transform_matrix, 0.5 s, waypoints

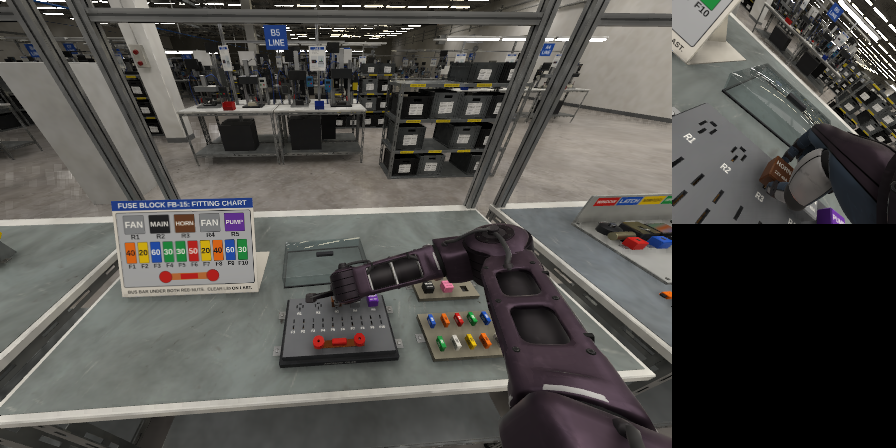R 515 -122 62, 1 2 -100, 98 -18 0, 12, tips 13 23 104, 12 56 105, 6 38 53, -8 35 47, -18 35 43. Base. Head -14 35. Camera 135 -23 599, 79 -20 -58, -25 -97 0
matrix: 0.178 0.984 0.006 0.515 0.984 -0.178 0.017 -0.122 0.018 0.003 -1.000 0.062; gripper: 0.012; thumb: 0.013 0.023 0.104; index: 0.012 0.056 0.105; middle: 0.006 0.038 0.053; ring: -0.008 0.035 0.047; little: -0.018 0.035 0.043
base: 0.000 0.000 0.000
head: -0.251 0.619

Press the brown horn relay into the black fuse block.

matrix: 0.178 0.984 0.002 0.514 0.984 -0.178 0.017 -0.122 0.017 -0.001 -1.000 0.052; gripper: 0.000; thumb: 0.018 0.061 0.084; index: 0.021 0.017 0.082; ring: -0.008 0.036 0.047
head: -0.253 0.619
